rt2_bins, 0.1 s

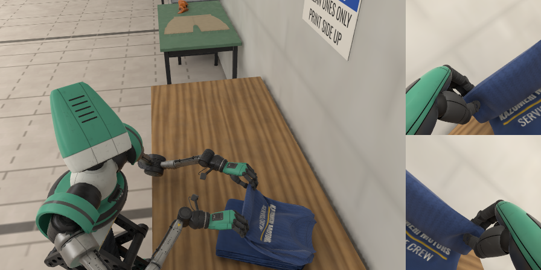R 593 9 961, 64 12 -76, 75 14 65, 3, tips 22 44 122, 22 63 127, 3 59 125, -13 52 122, -27 54 109. L 602 221 963, 63 -15 -76, -74 18 -65, 3, tips 14 -43 122, 19 -62 126, 3 -61 126, -13 -55 122, -28 -55 109. Base. Camera 668 -836 2019, -19 78 -60, 98 21 -3

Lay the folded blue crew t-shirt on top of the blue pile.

0 128 128 128 128 128 128 255 128 128 128 128 128 128 128 128 128 128 128 128 128 128 128 127 128 128 128 128 128 255 128 128 128 128 128 128 128 128 128 128 128 128 128 128 128 128 128 128
